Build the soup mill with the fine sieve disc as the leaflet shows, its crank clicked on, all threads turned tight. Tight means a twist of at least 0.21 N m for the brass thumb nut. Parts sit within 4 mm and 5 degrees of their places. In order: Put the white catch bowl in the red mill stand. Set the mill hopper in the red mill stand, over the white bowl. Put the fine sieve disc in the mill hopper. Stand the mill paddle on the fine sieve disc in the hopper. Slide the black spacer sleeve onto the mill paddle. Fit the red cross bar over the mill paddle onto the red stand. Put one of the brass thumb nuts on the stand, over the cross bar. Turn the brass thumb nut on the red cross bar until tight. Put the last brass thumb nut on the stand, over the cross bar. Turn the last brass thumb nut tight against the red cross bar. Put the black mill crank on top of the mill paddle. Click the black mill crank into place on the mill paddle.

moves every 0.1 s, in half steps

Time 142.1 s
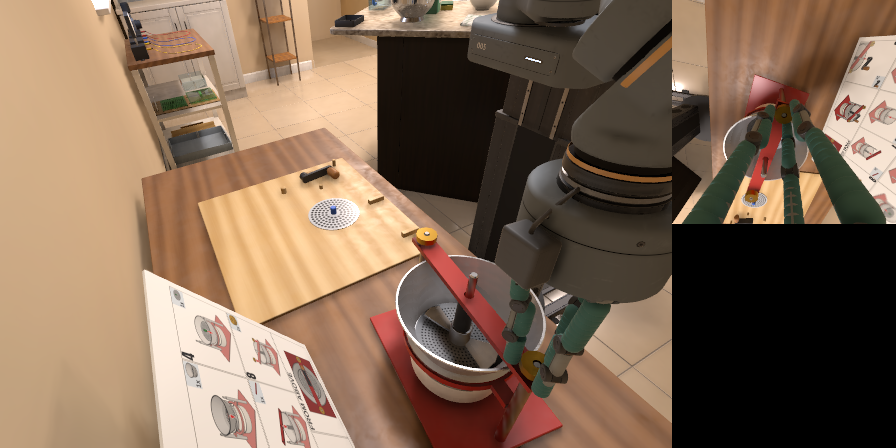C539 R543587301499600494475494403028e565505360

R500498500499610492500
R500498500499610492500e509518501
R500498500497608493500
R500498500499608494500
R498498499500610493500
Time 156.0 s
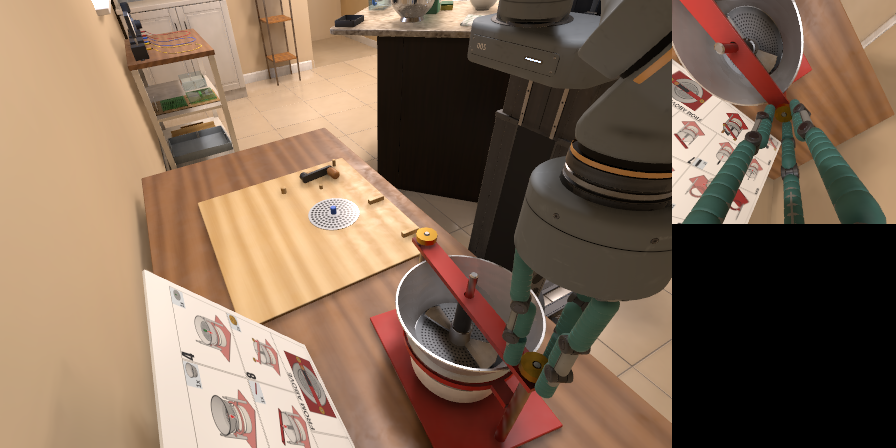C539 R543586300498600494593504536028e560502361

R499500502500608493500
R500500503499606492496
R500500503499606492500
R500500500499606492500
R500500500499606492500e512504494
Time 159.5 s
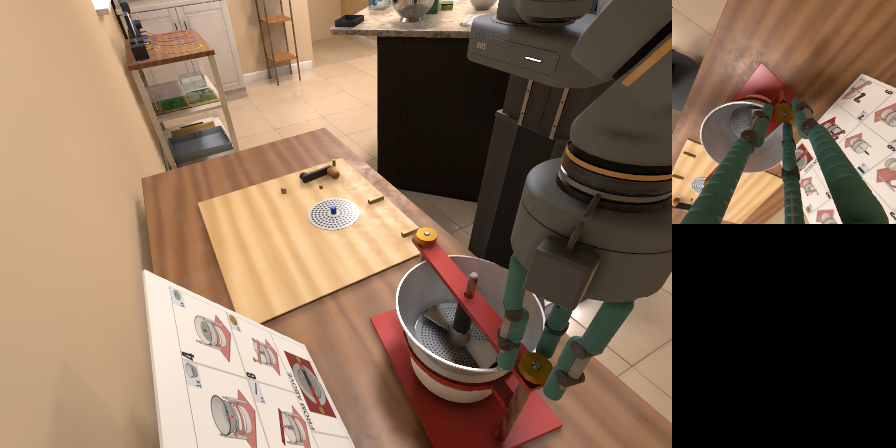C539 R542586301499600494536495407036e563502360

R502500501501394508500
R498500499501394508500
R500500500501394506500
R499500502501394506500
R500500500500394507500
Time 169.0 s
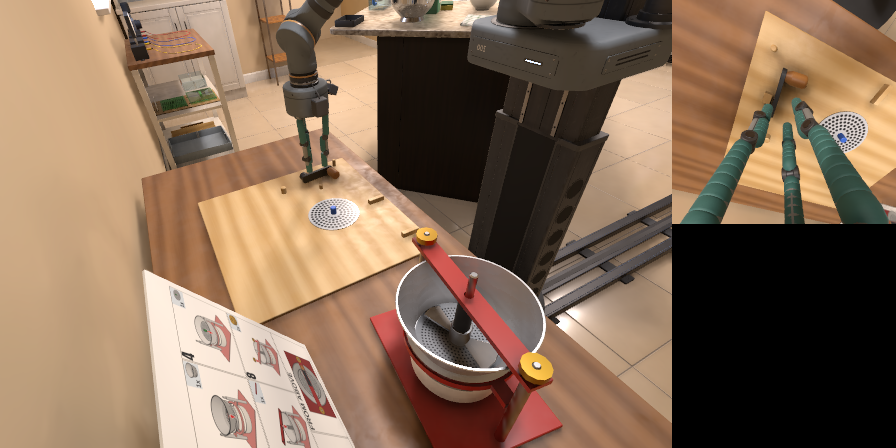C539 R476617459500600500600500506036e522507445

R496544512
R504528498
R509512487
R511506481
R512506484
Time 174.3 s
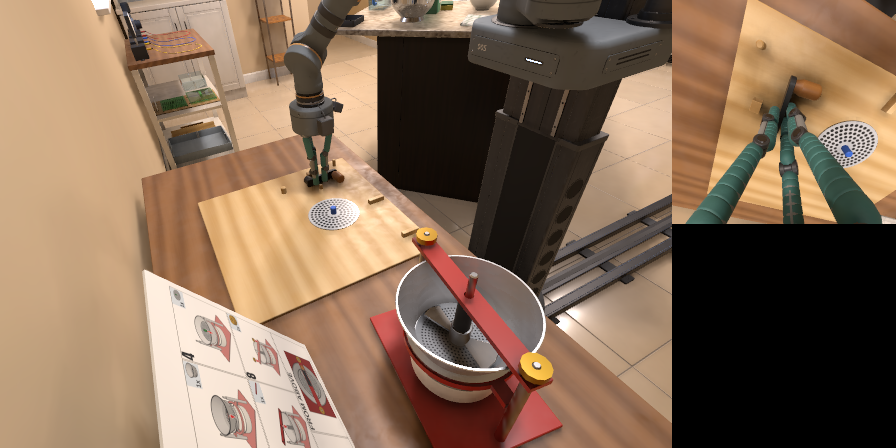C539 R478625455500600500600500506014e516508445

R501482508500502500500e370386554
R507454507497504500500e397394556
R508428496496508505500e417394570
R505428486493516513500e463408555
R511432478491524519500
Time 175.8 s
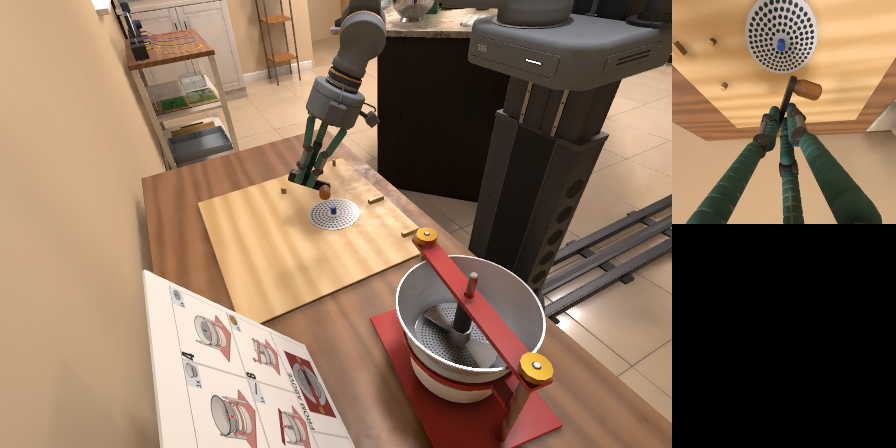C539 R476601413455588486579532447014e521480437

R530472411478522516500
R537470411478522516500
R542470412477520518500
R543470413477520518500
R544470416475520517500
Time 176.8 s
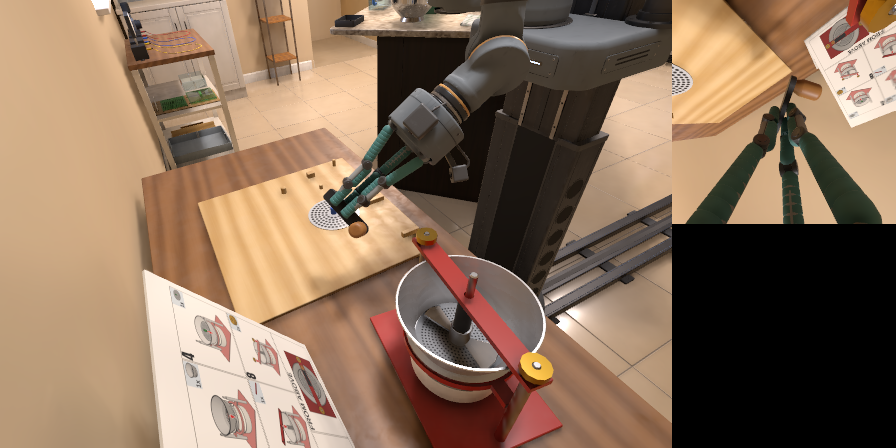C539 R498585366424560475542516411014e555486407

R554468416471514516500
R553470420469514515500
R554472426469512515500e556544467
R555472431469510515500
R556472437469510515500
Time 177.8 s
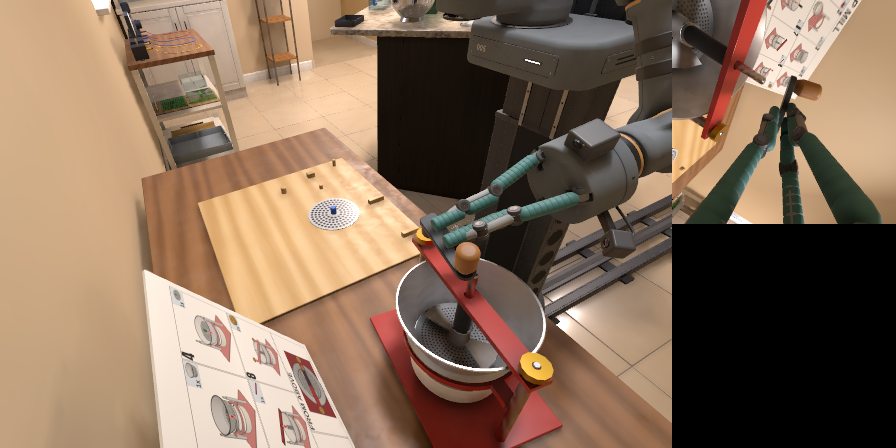C539 R529570330407519469524468408014e584510387

R561490460468502514500
R554504467471502513500
R531520481477500511500
R513530492484498508500
R501522498492498504500
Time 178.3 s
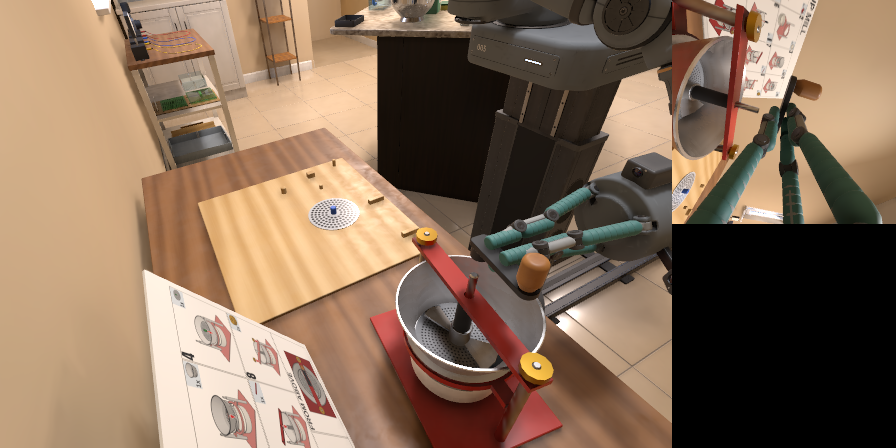C539 R540572323405501468527449418014e593527381

Re498514506
hold
hold
hold
hold
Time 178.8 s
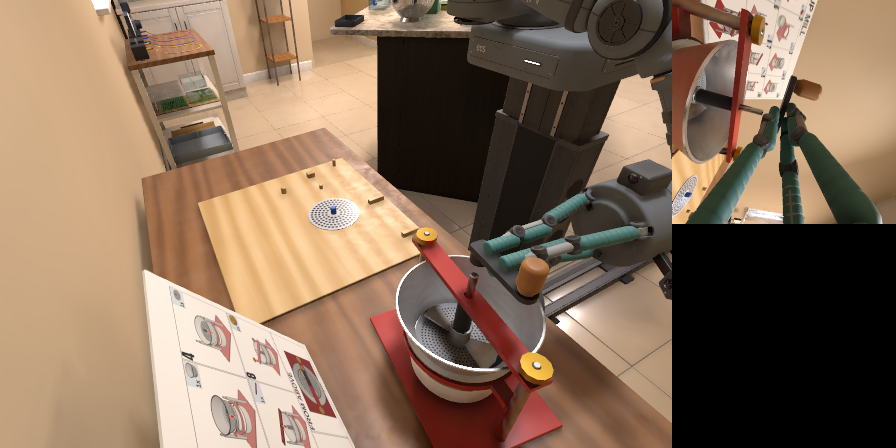C539 R540573323405501468527449419014e593529382

hold
hold
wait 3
R494504491
R489508482500502500500
R489512485
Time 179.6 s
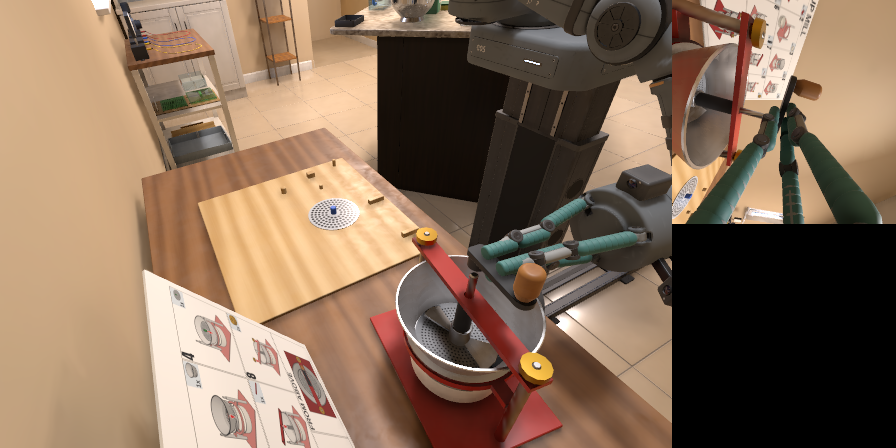C539 R539574321405501469527449418014e592530380

R496512492
R498512499
R500514500
hold
hold
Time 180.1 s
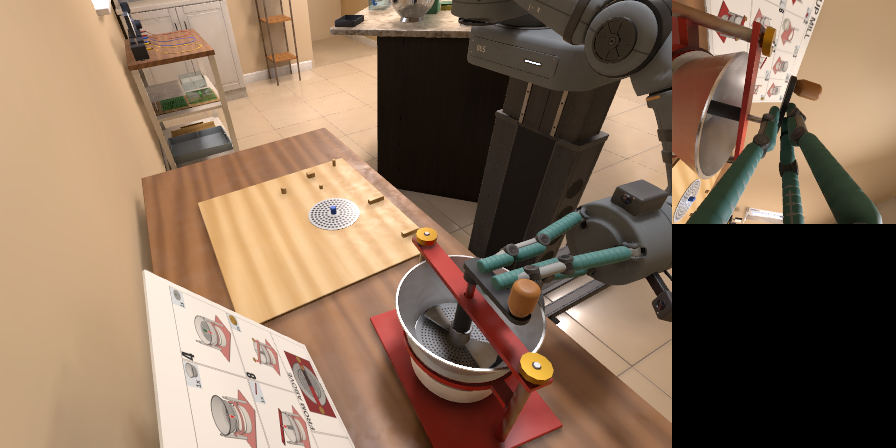C539 R538578320405501468527449418014e592533379

R500500500
hold
hold
R500504500
R500508500
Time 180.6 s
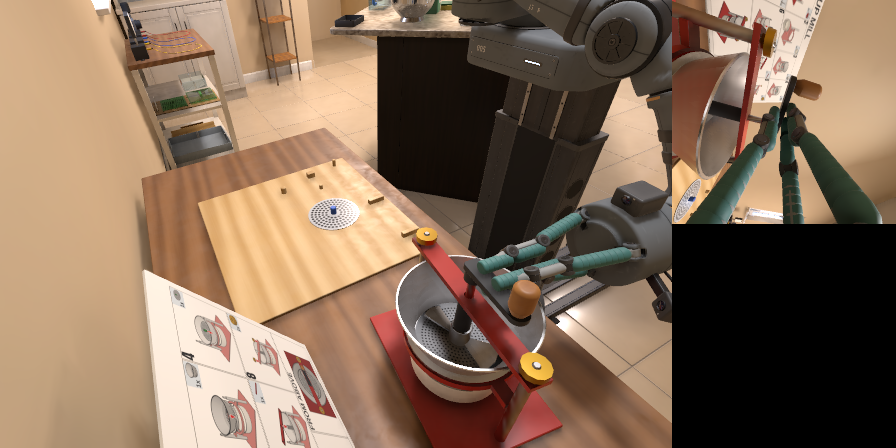C539 R538578320405501469527449418014e592534379

R500510500
R500512500
R500512500
R500516500
hold
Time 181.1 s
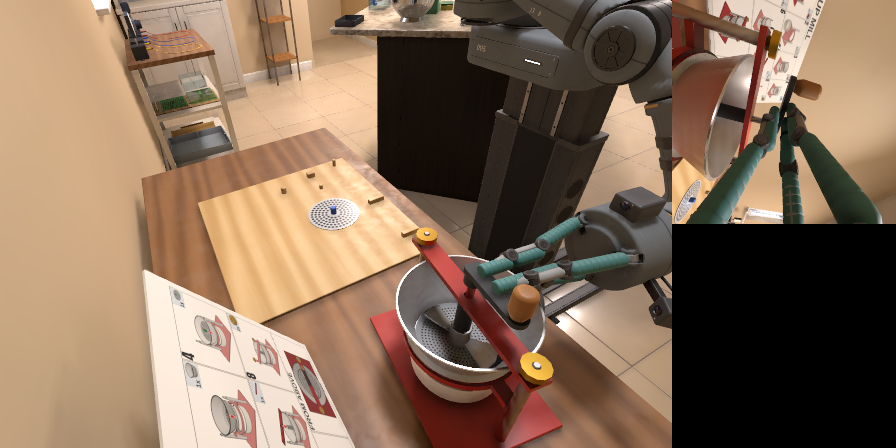C539 R539579320405499468528449418014e592536379

hold
R499510502
R499504502
R497500500
R499494502
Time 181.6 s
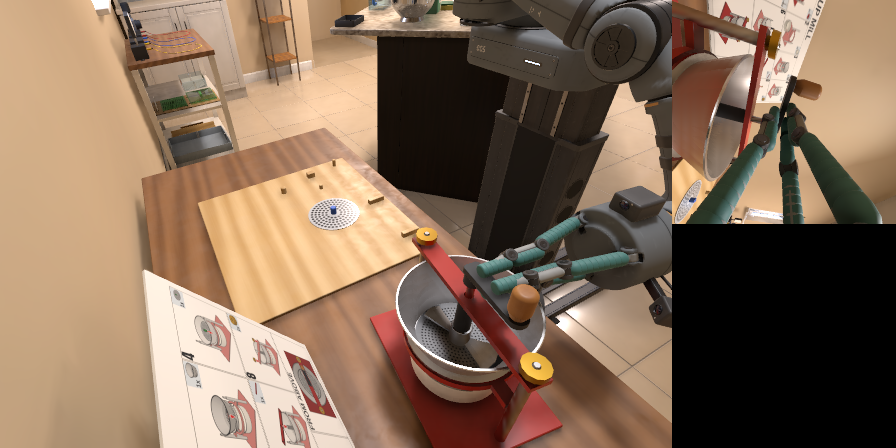C539 R538579320405500468527449418014e592535379

hold
hold
hold
R500492500
R500488500
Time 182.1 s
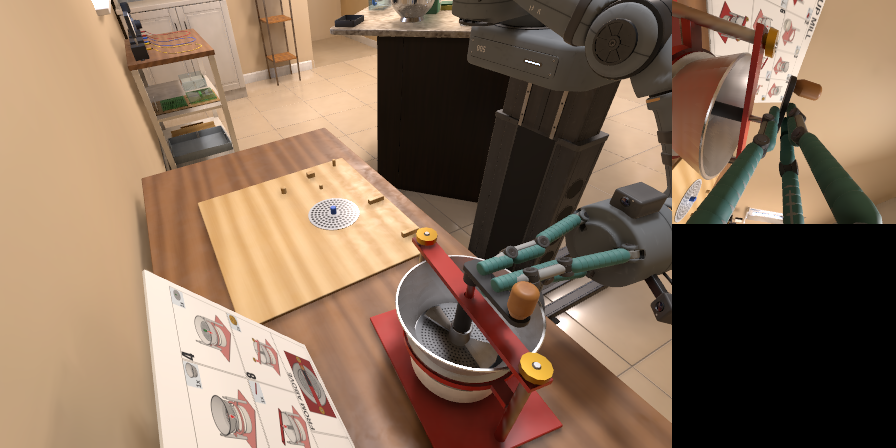C539 R538578320405501468527449418014e592533379

R500498500
R500510500
R500510500
R500504500
R500500500
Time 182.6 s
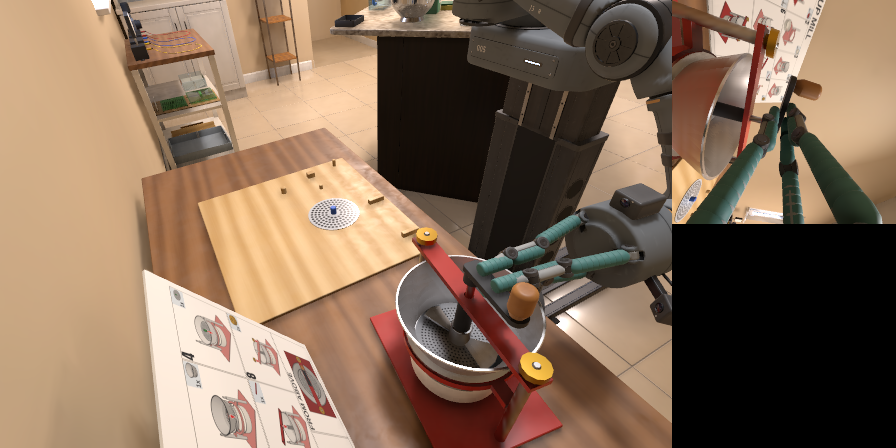C539 R538579320405501469527449418014e592534379

hold
hold
R500506500
R500512500
R500514500
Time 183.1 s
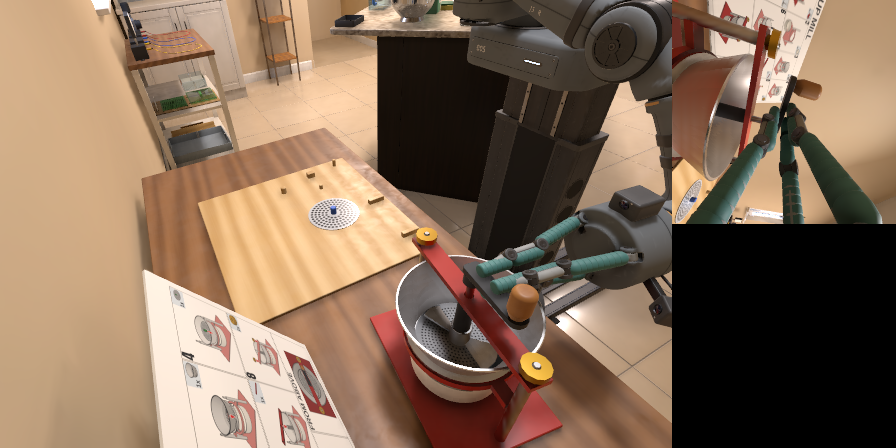C539 R539579320405500468527449418014e593535379

R499518502
hold
R497520500
hold
hold
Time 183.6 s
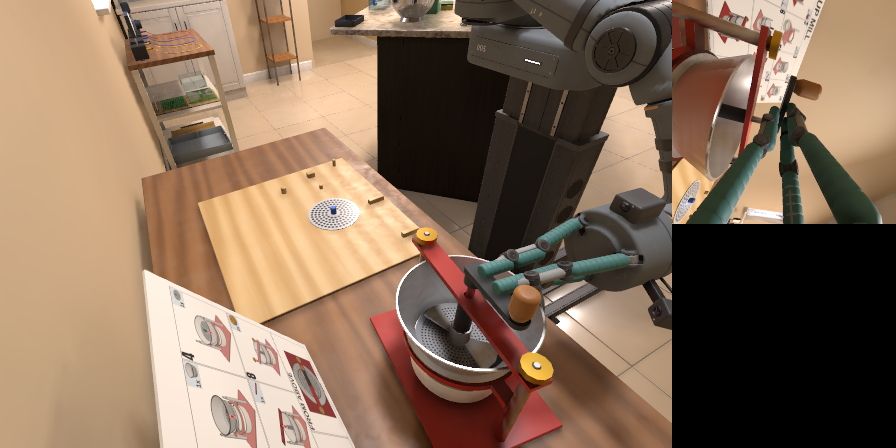C539 R539579320405499468528450418014e593536378

R497512500
R497506500
R497502500
R499496502
hold
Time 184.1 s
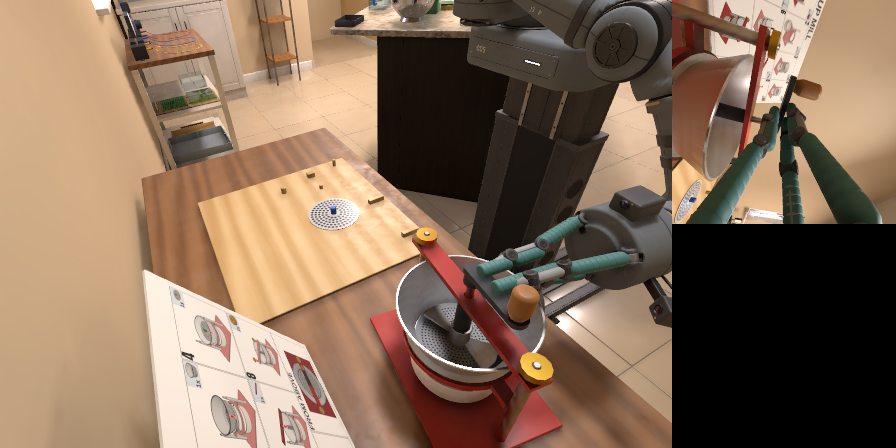C539 R538579320405501468527449418014e592534379

hold
hold
hold
R500492500
R500488500
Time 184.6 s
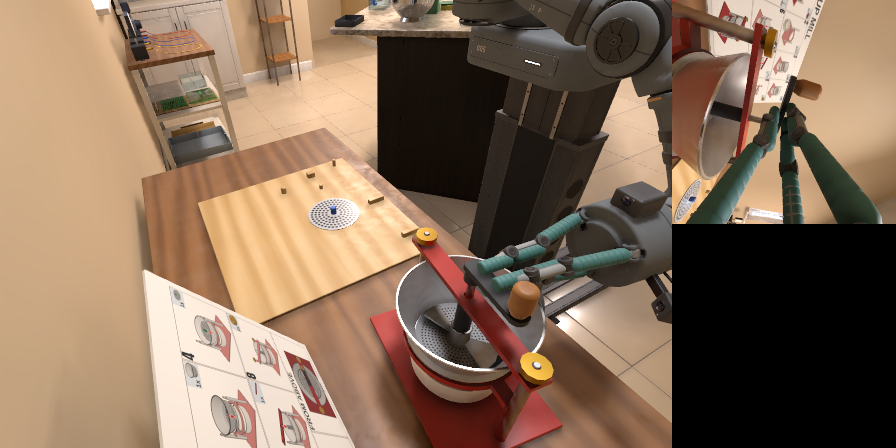C539 R538578320405501468527449418014e592533379

R500498500
R499510502
R500510500
hold
hold
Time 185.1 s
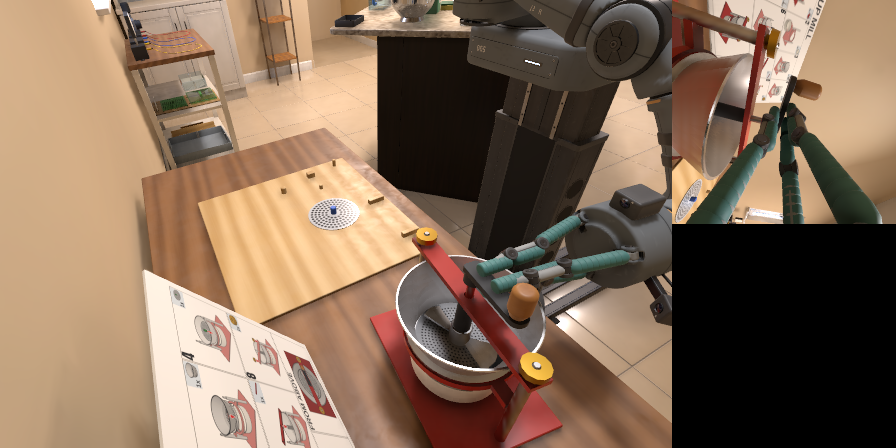C539 R538579320405501469527449418014e592534379

hold
R500500500500500500521
hold
hold
hold
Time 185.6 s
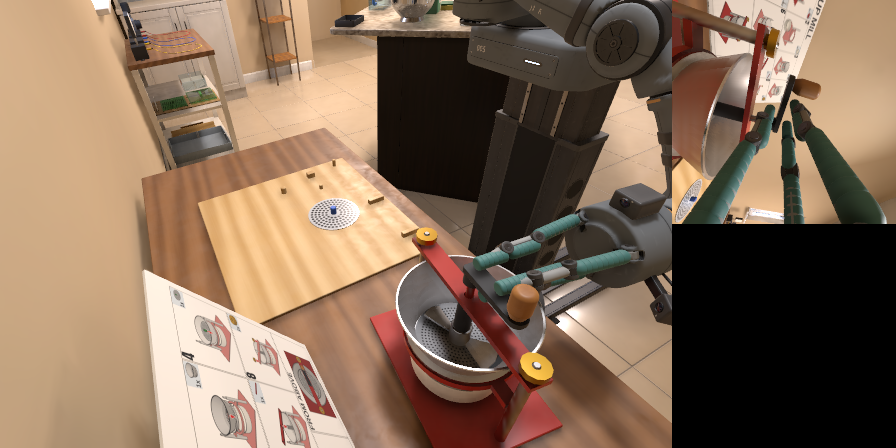C539 R538579320405501469527449418033e592534379

hold
hold
R500500500498500496500
R500500500493500490500
R502500501491500486500
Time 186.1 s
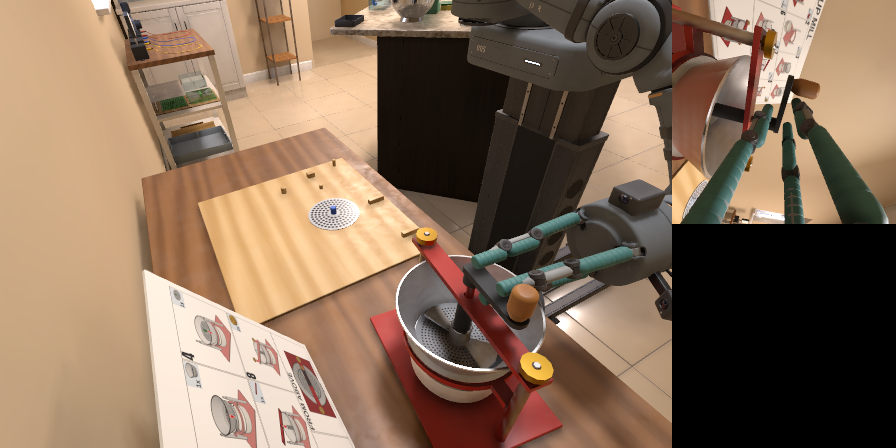C539 R539579320405504468524445420035e592532379

R502502501492500484500
R503504500494500488500e497492508
R500510500
R500514500
R500516500
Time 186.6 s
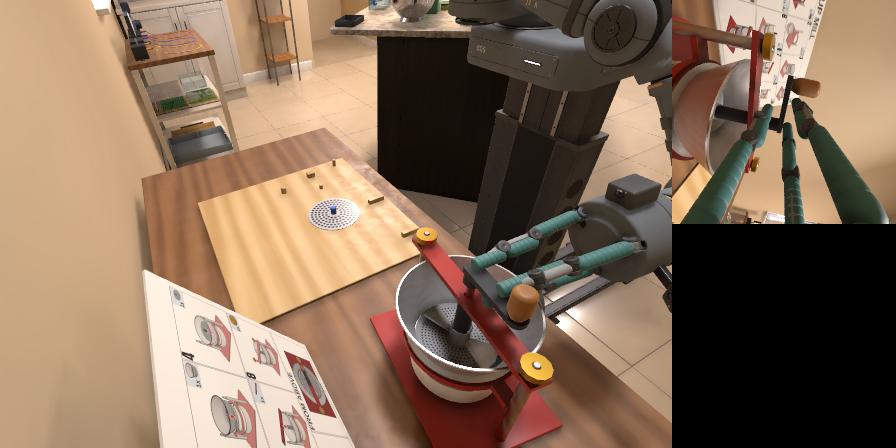C539 R539580320406509468521441422035e592530380

R500518500
R499518502
hold
hold
R499520502499502494500
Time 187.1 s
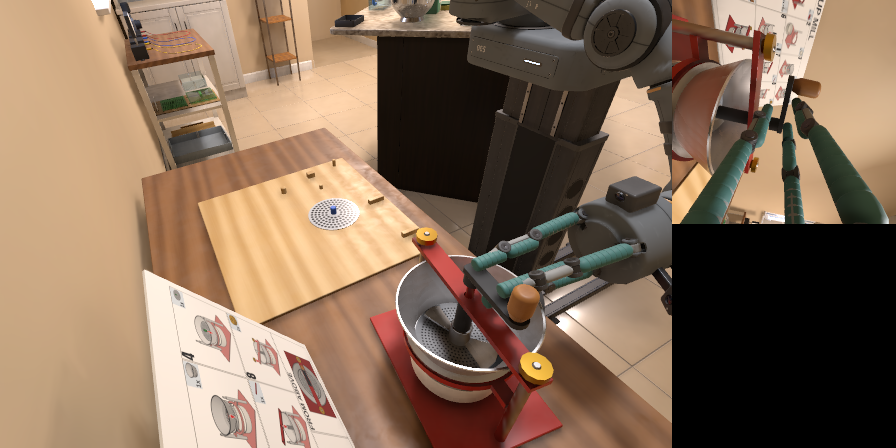C539 R539580320406507468522441422036e592532380

R499524502
hold
hold
R499512502
R499502502
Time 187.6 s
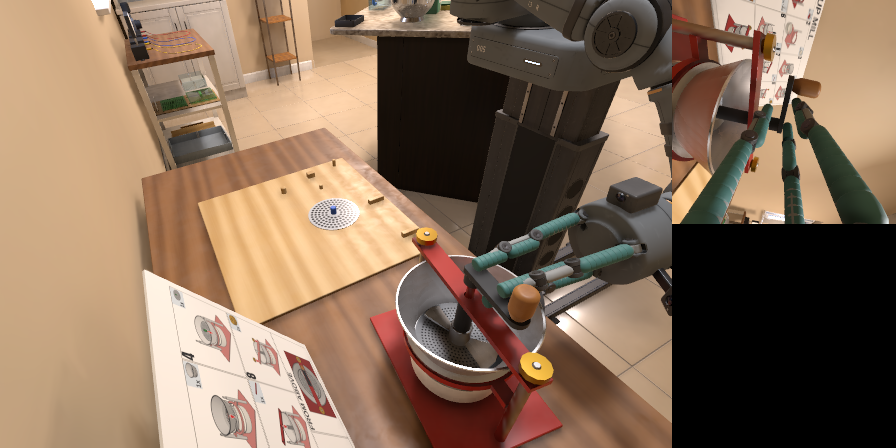C539 R539580320405507468522441422035e592532380

R497498500504500498500
R497496500505500506500
R498496499508500513500
R498500499509500514500
R498502499506500509500
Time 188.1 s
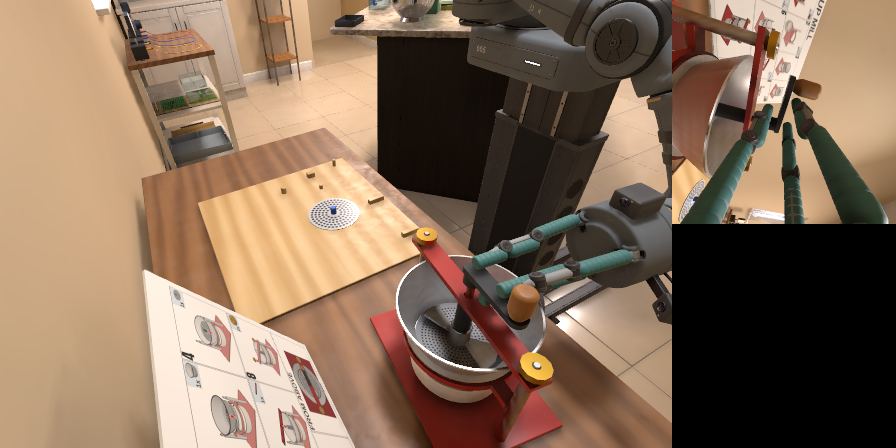C539 R539579320405501469526449418035e592534379

R497500500502500504500
hold
R502500501500500500465
hold
hold
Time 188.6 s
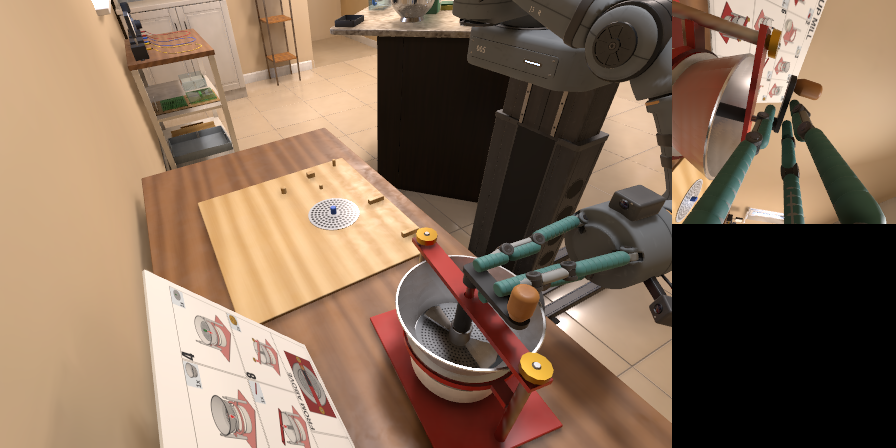C539 R539579320405501469527449418023e592534379

hold
hold
hold
hold
hold
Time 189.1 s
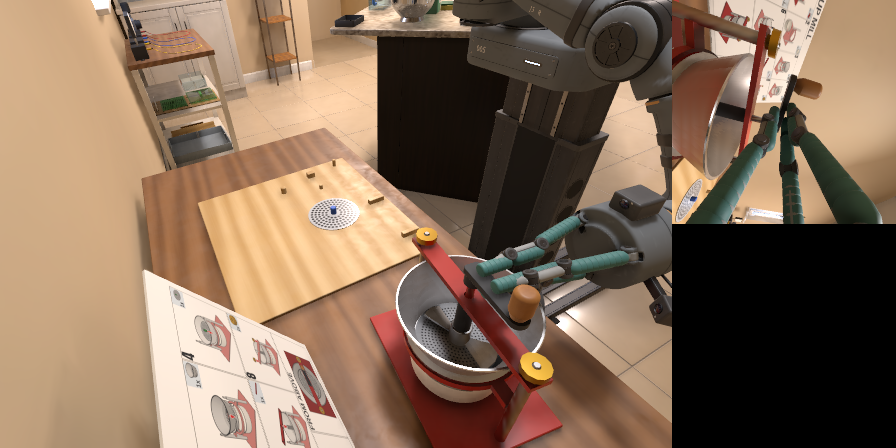C539 R538579320405501469527449418014e592535379

hold
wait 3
R498498499
R498494499
hold
hold
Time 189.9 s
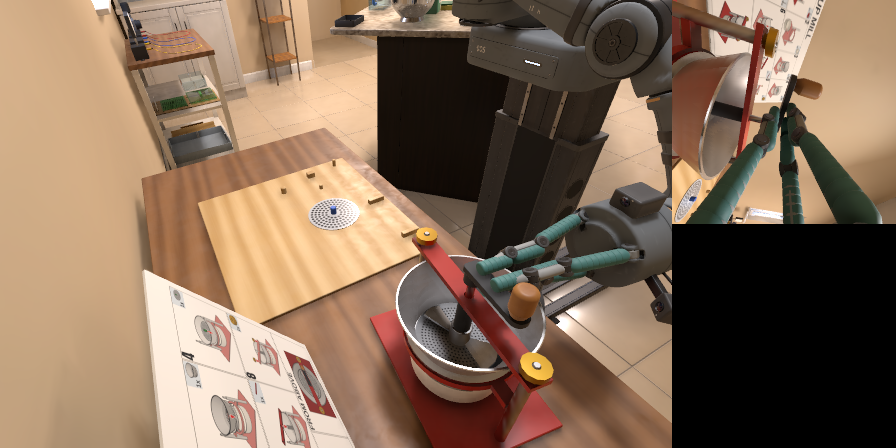C539 R538578320405501469526449418014e592534379

hold
R500504500
R500506500500500500518
hold
hold
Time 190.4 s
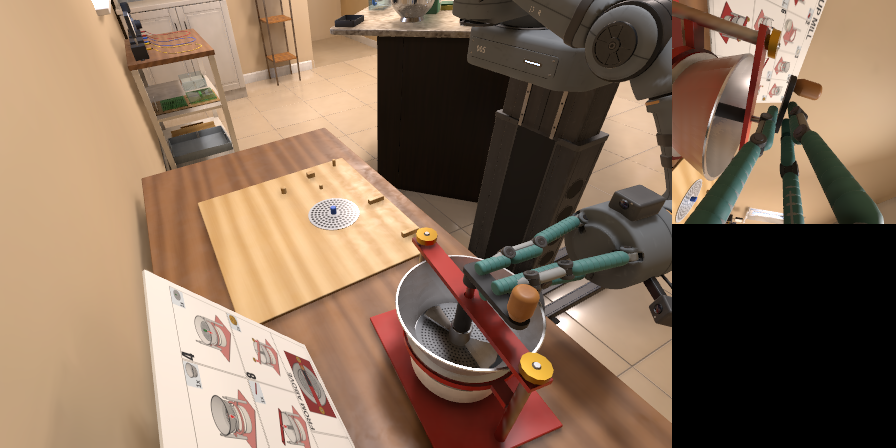C539 R538579320405501469527449418023e592534379

hold
hold
hold
R506500502
R529500508
R550500516
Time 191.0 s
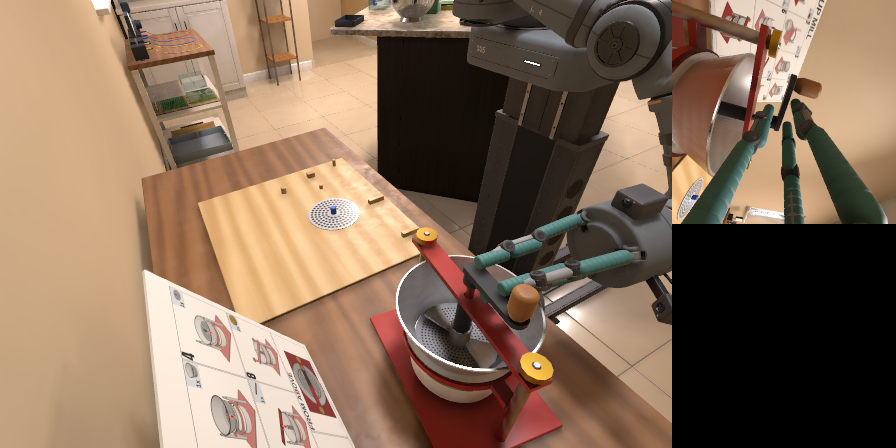C539 R541579321405501469527449418032e594534379

R538500513e531492495
R512500504e521480481
R497500500e518474469
hold
hold
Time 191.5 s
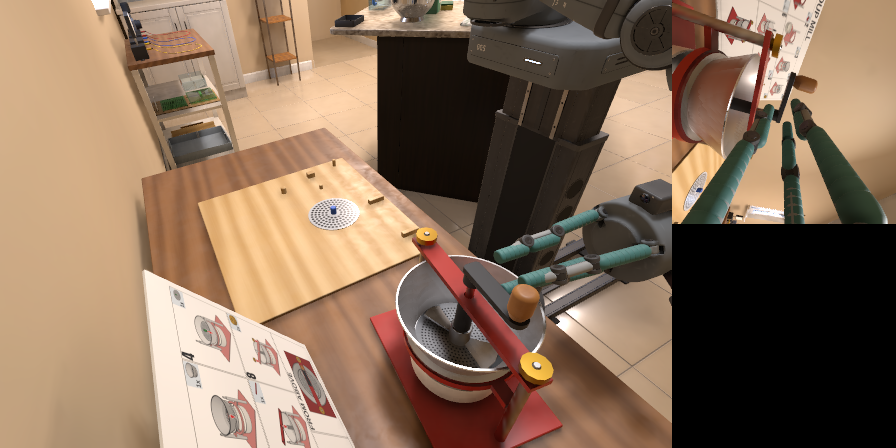C539 R546579322405501468527449418032e600530375

Re525474462
Re532466449
R500500500499500502500
Re532474459
Re526480464
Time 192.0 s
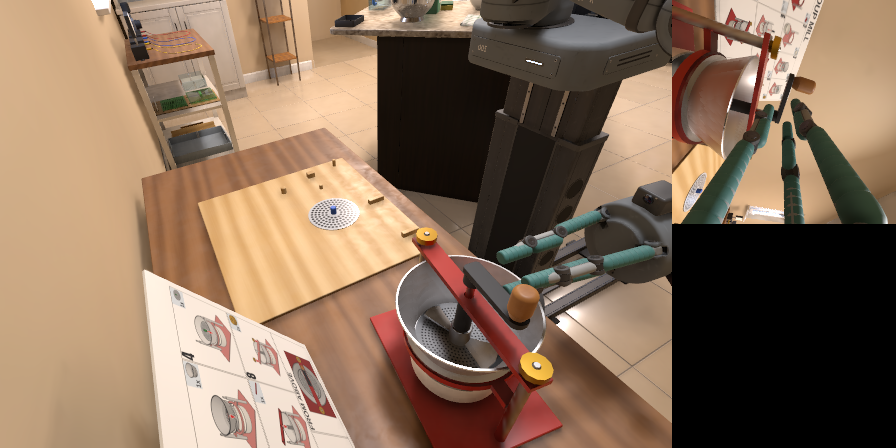C539 R546579322405500468527449418032e604526369

Re529474457
R501500498e540470442
Re549464432
hold
Re522488474
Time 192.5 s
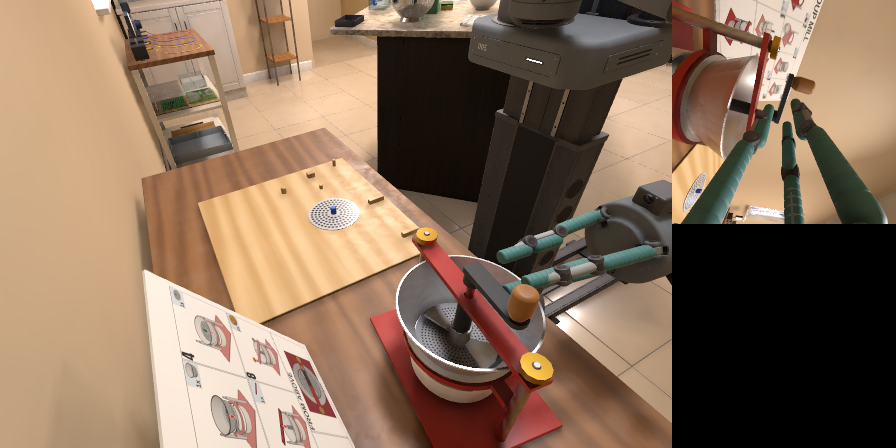C539 R547579322405500468527449418032e610522361

R494498505e516490475
Re523488465
hold
Re509498491
hold
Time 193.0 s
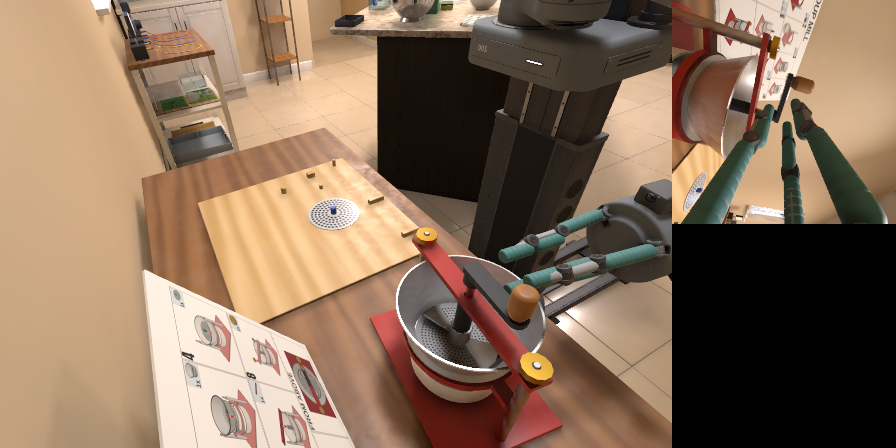C539 R546579322405500469527449418032e613521356

Re509498491
hold
hold
hold
Re503500502
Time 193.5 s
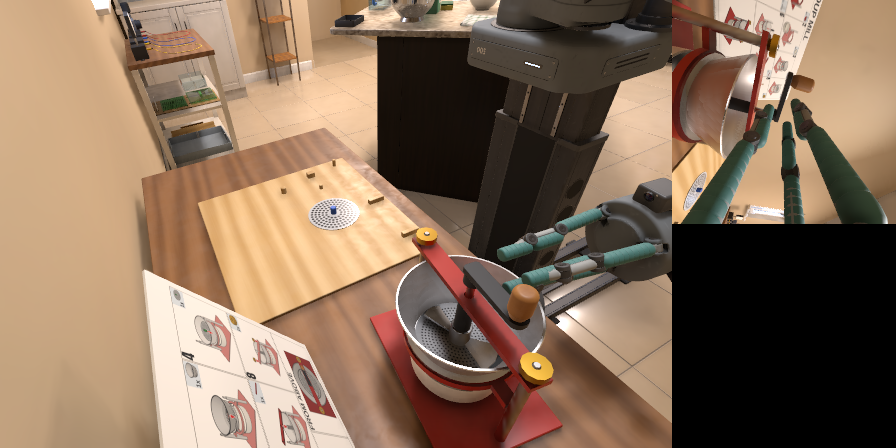C539 R546579322405501469527449418032e614520355

Re507500510
Re508502516
Re507502517
R500500503502498497522
R506496505506496492500
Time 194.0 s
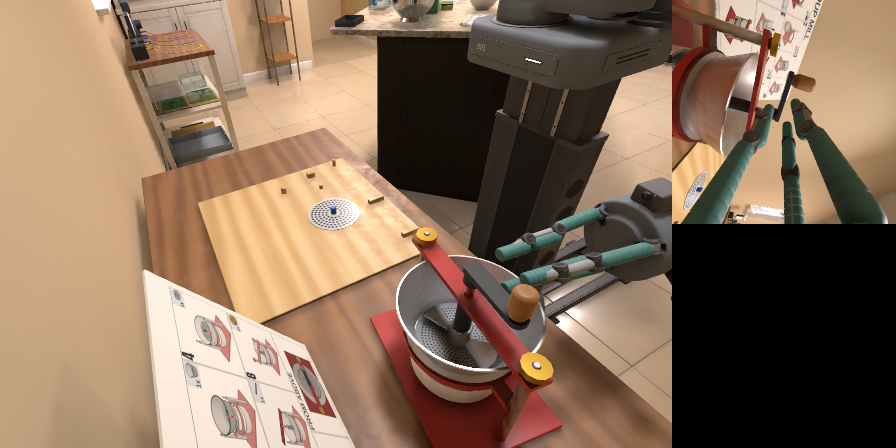C539 R546579323405501468527449418032e616520358

R512490504511494485500
R506488505516490477500
R496488502517488473500
R489488502518488471500
R490486500520486472500
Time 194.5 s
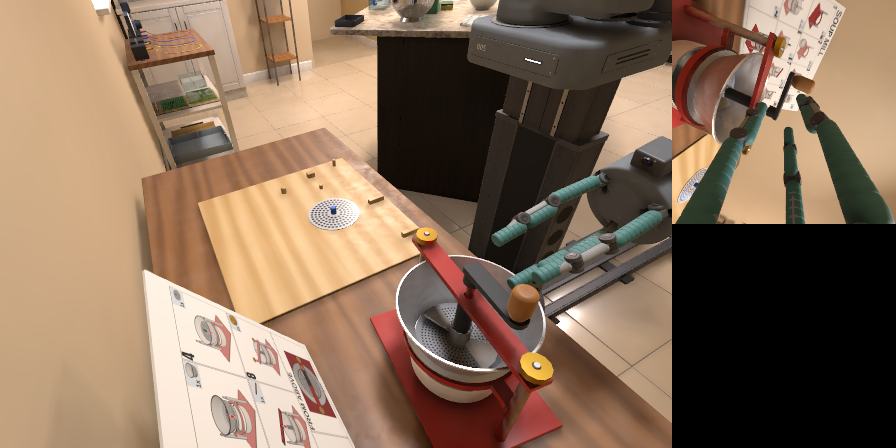C539 R547576323412526461525456414054e612499360

R492486501517482473500
R492486501517480473500
R492484501516480475500e450418548
R491484499514480473500
R494486498513478472500
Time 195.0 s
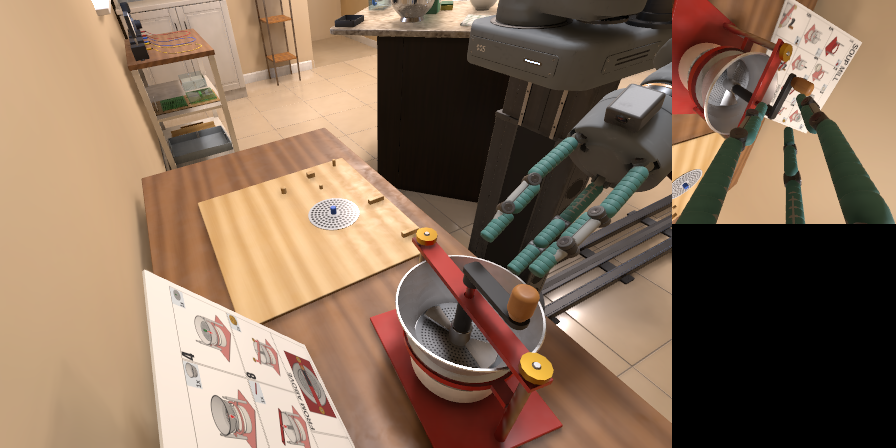C539 R545572324430553453531463412054e599475371

R491488499512476474500
R490488497510476475500
R492488494509474474500
R493490493507474473500
R491492491508474476500
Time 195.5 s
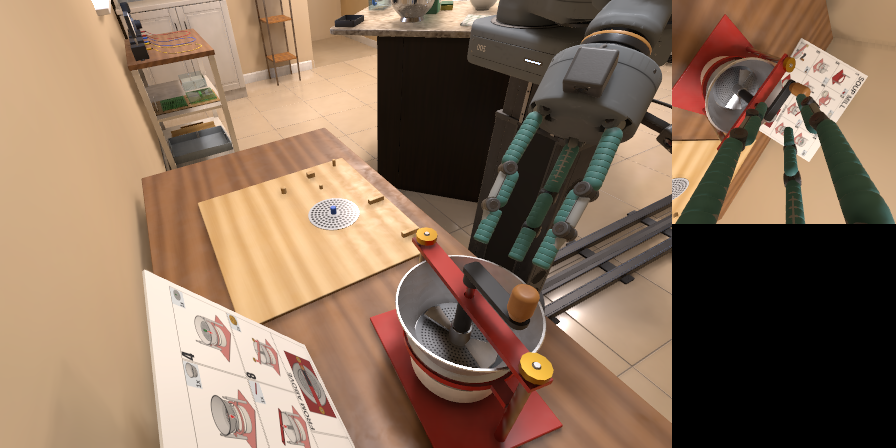C539 R543569323457572446543463417054e583461385

R490494493511474478500
R492496494517476483500
R491498496525482489500
R496500495530482492500
R504500495530482492500
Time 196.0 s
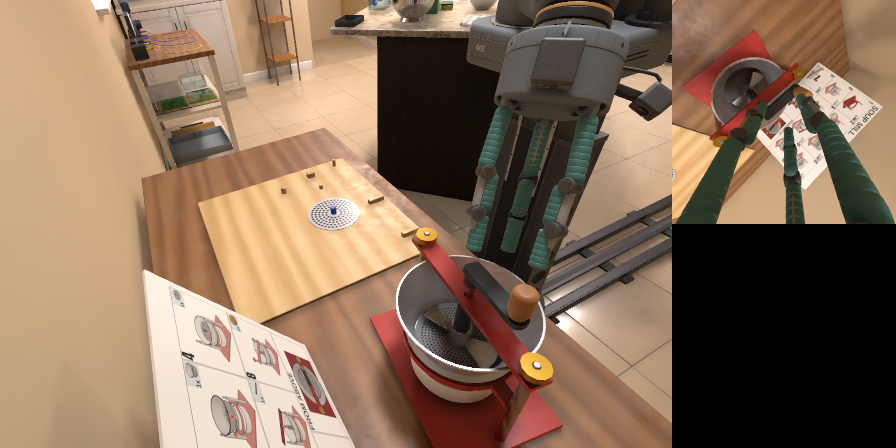C539 R540568323477586455555473421054e575459390

R500500497530482492500
R494502501530484492500
R492504501530482492500
R496504499531482491500
R500504497530482490500
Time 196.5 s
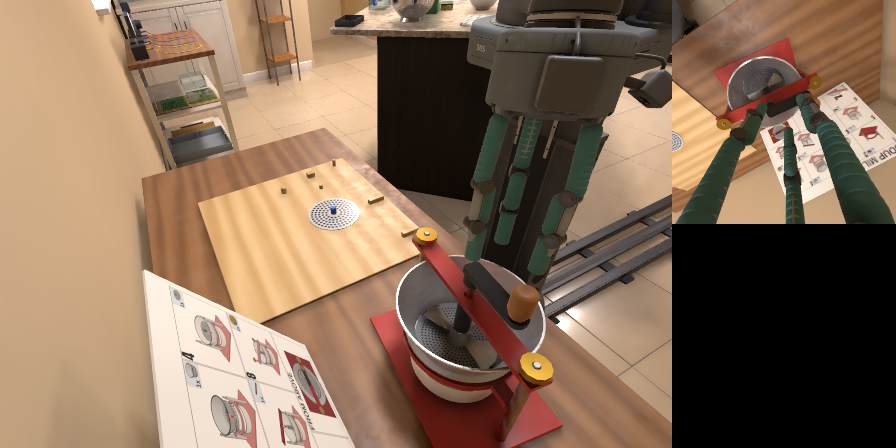C539 R539568323489597480567492426054e571465382

R500504497528480488500
R496502499525482489500
R496502499519488491500
R500502500510492493500
R503500500
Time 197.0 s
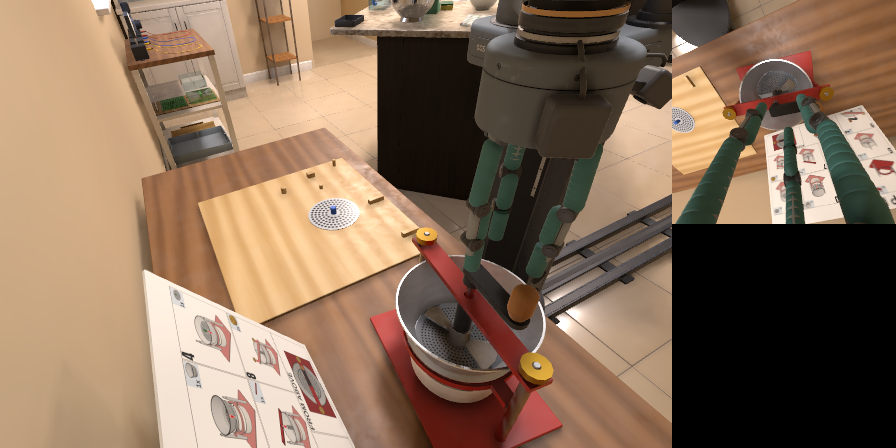C539 R538568322499600500577501436054e562476374

hold
hold
hold
hold
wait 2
R493518503500502500500
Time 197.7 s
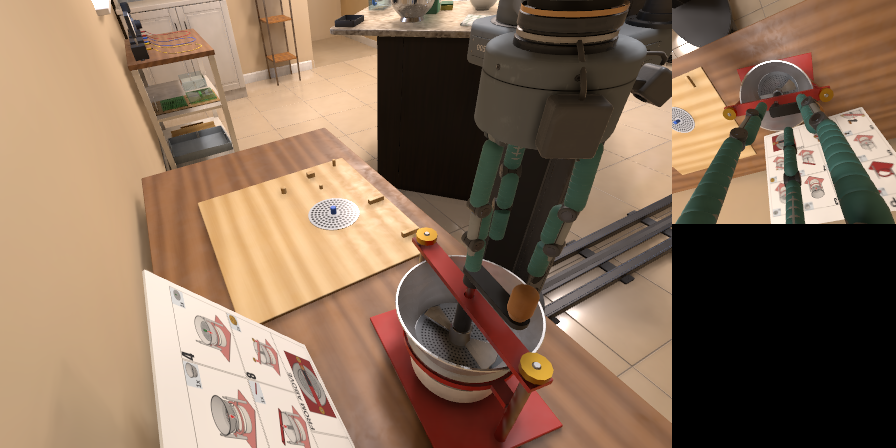C539 R538569322500600500577500436054e562476374

R488536506501504498500
R489544505
R494540501
R500532500
R500522500
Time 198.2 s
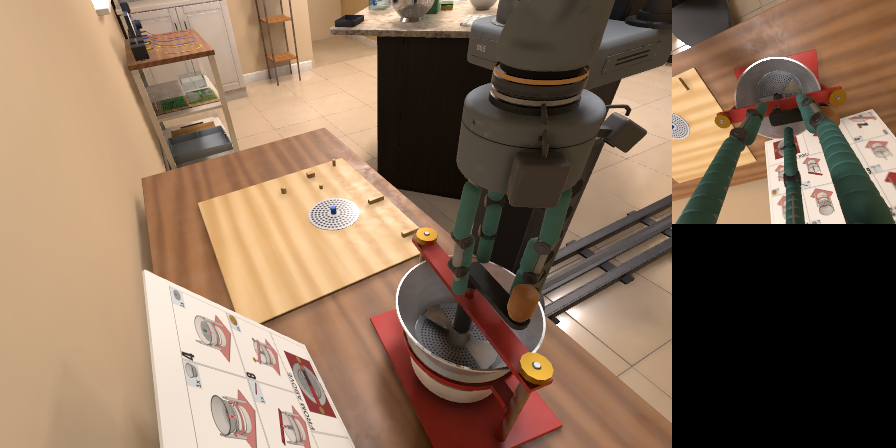C539 R536579323501600501576500435054e560481371

R500512500
hold
R500500500
R500500500499500502460
R500500500500500500460
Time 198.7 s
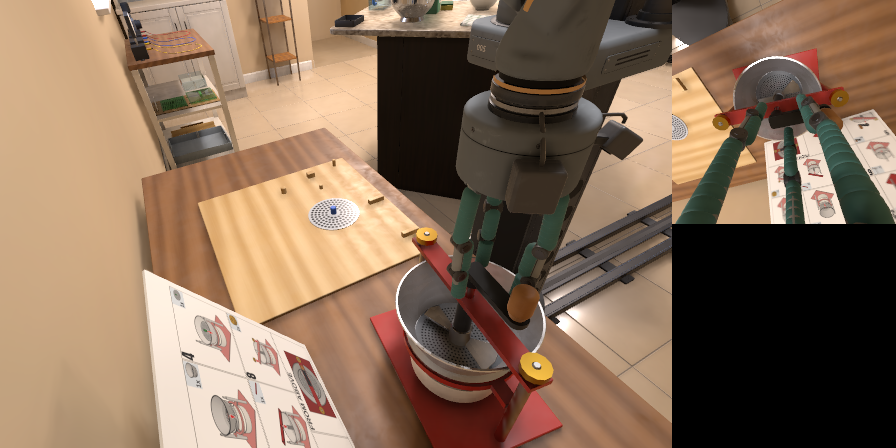C539 R536580323500600500576500435053e560481371

R500498500500500500460
R498500499500500500460
R500500500500500500460
R500500500500500500465
R500500500
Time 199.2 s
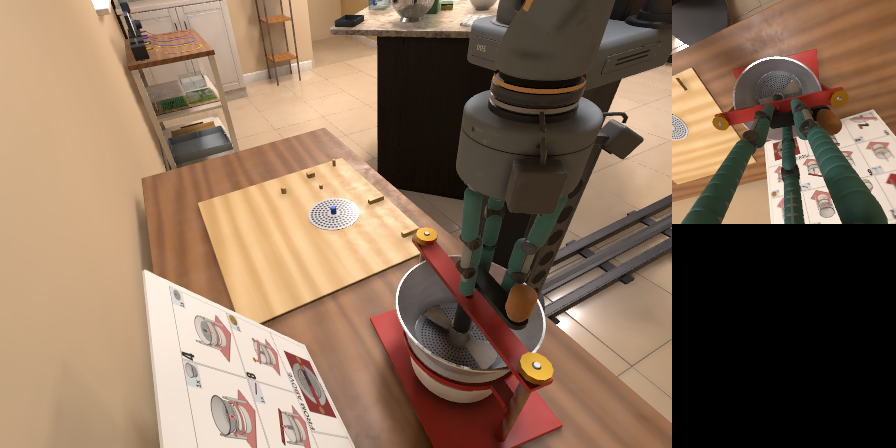C539 R536580323500600500576500435033e560481371

hold
hold
hold
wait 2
R500506500
R500514500
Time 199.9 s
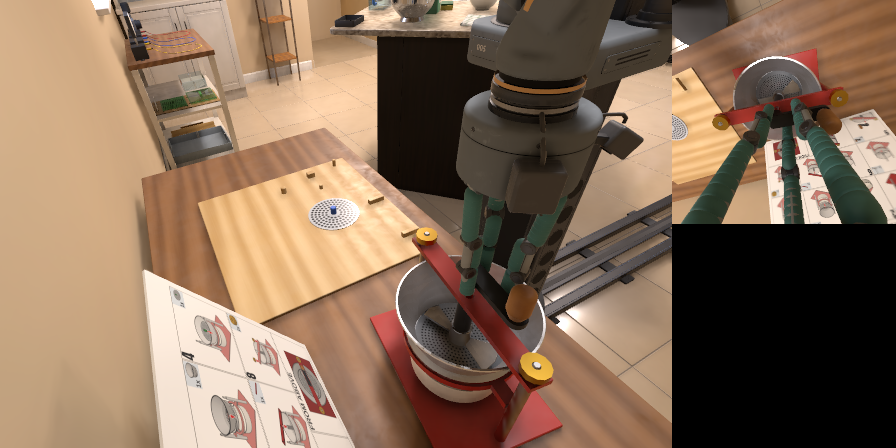C539 R536580323500600500576500434032e560481371

R500520500
R500524500
R500526500
hold
R499524502
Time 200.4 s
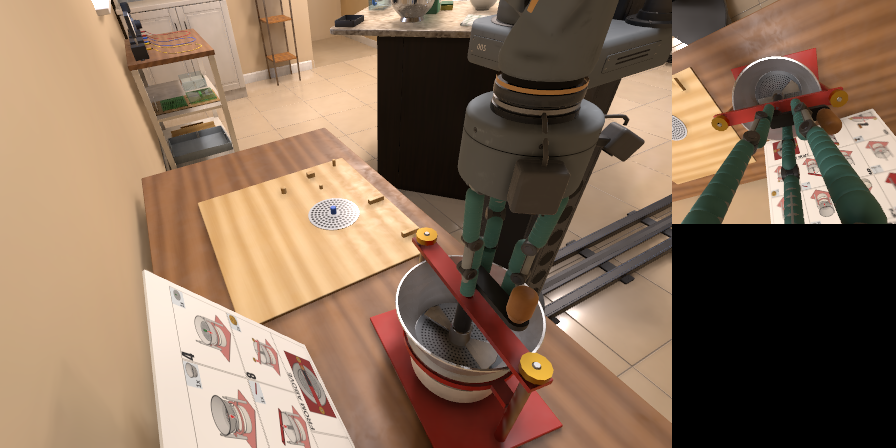C539 R536580323499600499576500434032e560482371

hold
R499522502
R499516502
R499508502
R499500502
R499494502
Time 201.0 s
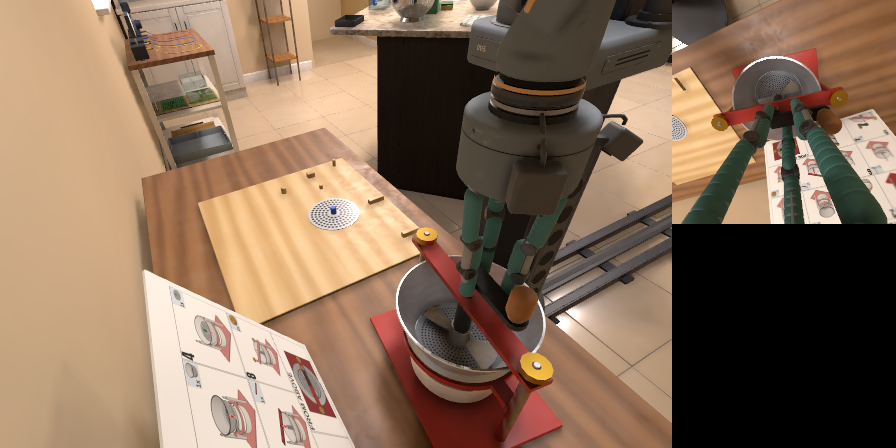C539 R536580323500600500576500435032e560481371

hold
R502494501
hold
hold
R502498501
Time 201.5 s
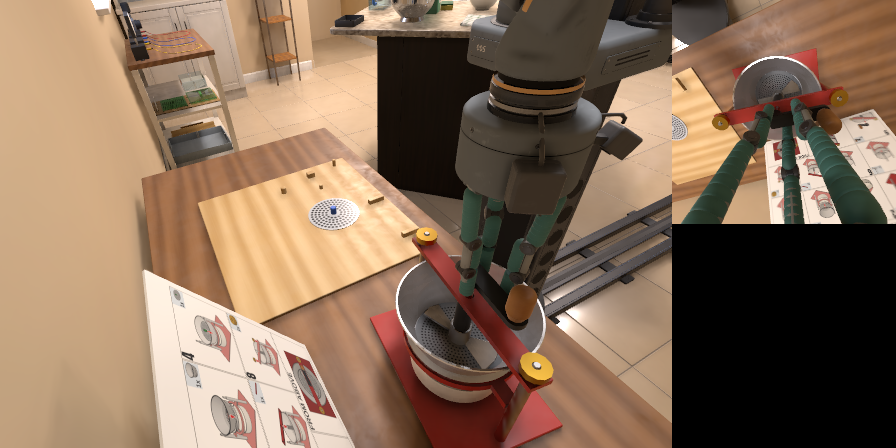C539 R536580323500600500576500435032e560481371

R502500501500500500517
hold
hold
hold
hold
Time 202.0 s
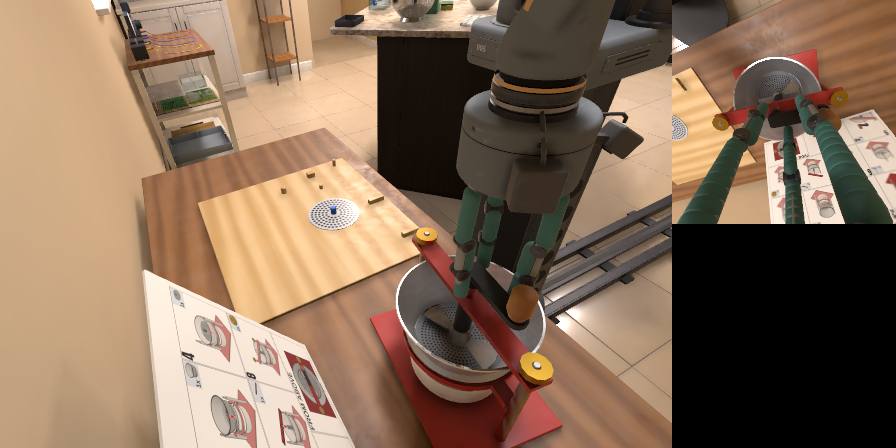C539 R536580323500600500576500435049e560481371

hold
R500496500
R500474500
R499446502500500500528
R503426507
R507416517
